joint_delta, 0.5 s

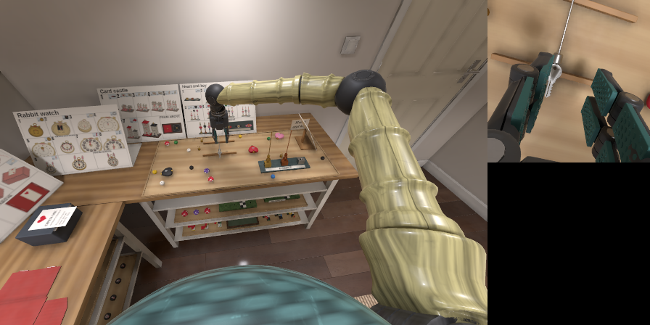R joints 103 21 71 85 96 73 62, 851 14 115, 13 0 -99, 1 -100 0, 40. Torso joints 576. Base. Head -7 45. Camera 131 -10 652, 70 -9 -71, -12 -99 0

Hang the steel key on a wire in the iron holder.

R445426514326600581390500 B500500500
